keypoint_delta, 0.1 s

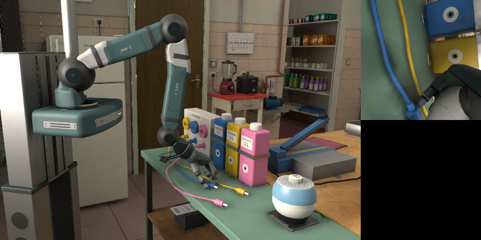R 113 473 1053, 39 83 -40, 72 0 69, 16, tips 15 25 125, 15 69 125, 6 43 74. Base. Camera 488, 0 22 98, 100 -1 0

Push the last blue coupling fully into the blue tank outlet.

R500500500505500505495500495t500506500i500496500m500500500 B500500500
